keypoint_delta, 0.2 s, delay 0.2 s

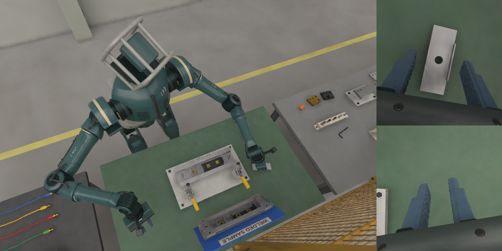R -144 1051 48, 26 91 -34, -79 -1 -62, 25. L 457 1185 378, 49 87 2, 5 0 -100, 58. Base. Camera 2067, 3 89 46, 100 -3 0

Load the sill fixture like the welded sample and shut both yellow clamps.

L503522496500500500502499500 B500500500
